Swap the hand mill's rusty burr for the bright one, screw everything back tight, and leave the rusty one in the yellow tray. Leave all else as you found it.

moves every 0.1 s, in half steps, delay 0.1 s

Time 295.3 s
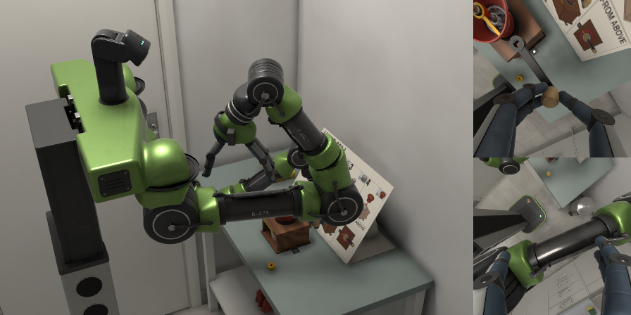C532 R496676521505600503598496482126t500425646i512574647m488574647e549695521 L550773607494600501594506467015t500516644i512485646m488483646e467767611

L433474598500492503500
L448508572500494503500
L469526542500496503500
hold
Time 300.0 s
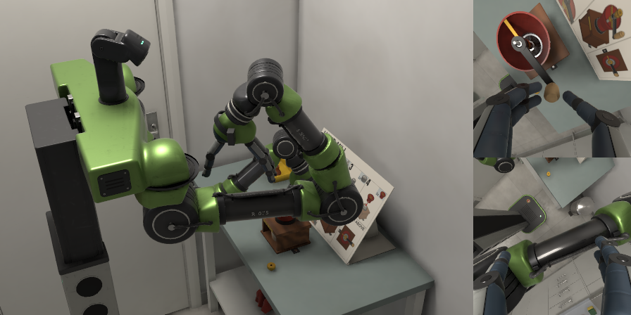C532 R496676521505600503598496482126t500425646i512574647m488574647e549695521 L541775620492600502595509472033t500526646i512476647m488476647e461770615

L423460445499512498500
L409500435499514498500
L411548438500514500500
L425582448500516500500
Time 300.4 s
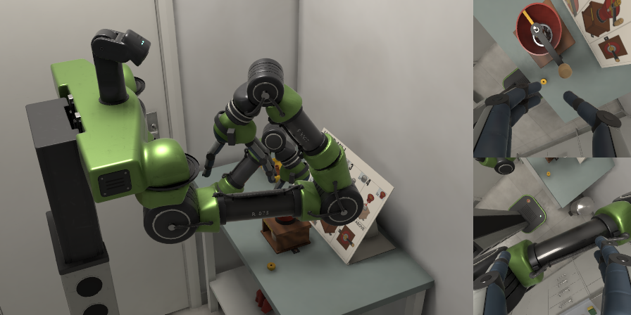C532 R496676521505600503598496482126t500425646i512574647m488574647e549695521 L530770611493600502594507466034t500526646i512475647m488475647e454774612

L442606461500516500500
L456620470499516498500
L468626479499514498500
L474630484499514498500
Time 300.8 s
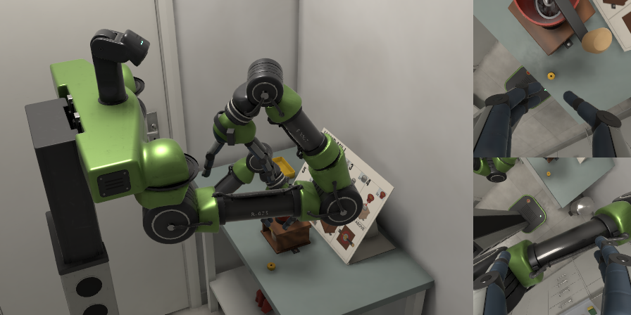C532 R496676521505600503598496482126t500425646i512574647m488574647e549695521 L520789604494600503590507457034t500526646i512475647m488475647e436780610

L481630491499514498500
L485628493499514498500
L489612495499512498500
L493590497500510497500
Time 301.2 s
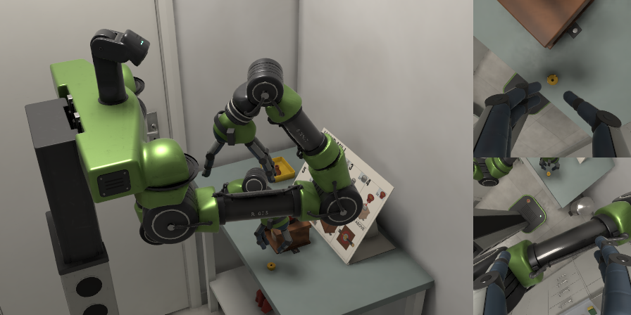C532 R496676521505600503598496482126t500425646i512574647m488574647e549695521 L518809603494600503586506450034t500526646i512475647m488475647e425782610

L497556500
L497528500
hold
hold
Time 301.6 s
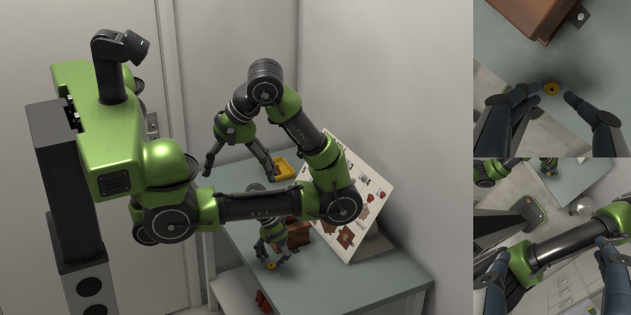C532 R496676521505600503598496482126t500425646i512574647m488574647e549695521 L518816603495600503585506448034t500526646i512475647m488475647e422783610

hold
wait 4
L498512501
L498524501497500500500
L498532501
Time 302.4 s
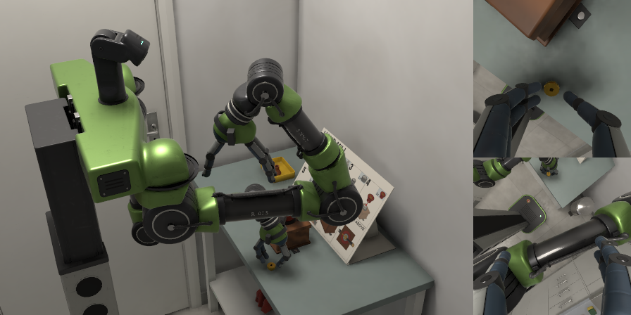C532 R496676521505600503598496482126t500425646i512574647m488574647e549695521 L518818603495600503585506448034t500526646i512475647m488475647e422783610

L498530501
L498520501
hold
hold
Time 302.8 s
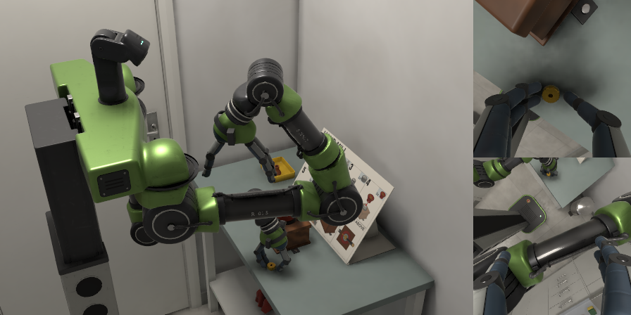C532 R496676521505600503598496482126t500425646i512574647m488574647e549695521 L518822603495600502585505448034t500526646i512475647m488475647e421783610

Lt500496500i500505500m500504500
Lt500495500m500505500
Lt500495500i500506500m500505500
Lt500495500i500506500m500505500
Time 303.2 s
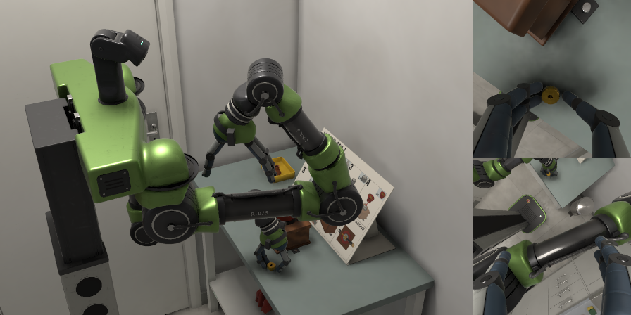C532 R496676521505600503598496482126t500425646i512574647m488574647e549695521 L518822603496600502585505448027t500522646i512479647m488479647e421783610

Lt500495500i500506500m500505500
Lt500498500i500503500m500505500
Lt500497499i500503499m500502499
Lt500491496i500507497m500506497
